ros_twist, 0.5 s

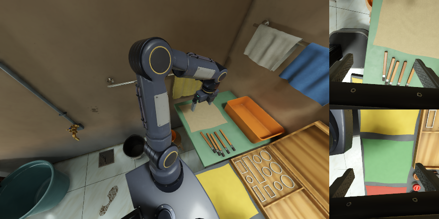R 261 -240 252, 0 0 -100, 100 -7 0, 110. L 390 329 232, 0 0 -100, 100 -7 0, 110. Base. Head 62 52. Camera 7 67 726, 29 54 -79, 88 -47 0

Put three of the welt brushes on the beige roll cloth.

right_twist: {linear: {x: 0.000, y: 0.002, z: 0.001}, angular: {x: 0.00, y: 0.00, z: 0.00}}
right_gripper: {position: 0.110}
left_twist: {linear: {x: 0.000, y: 0.002, z: -0.001}, angular: {x: 0.00, y: 0.00, z: 0.00}}
left_gripper: {position: 0.110}
cmd_vel: {linear: {x: 0.119, y: 0.173}, angular: {z: 0.123}}
head: {pan: 0.00, tilt: 0.00}
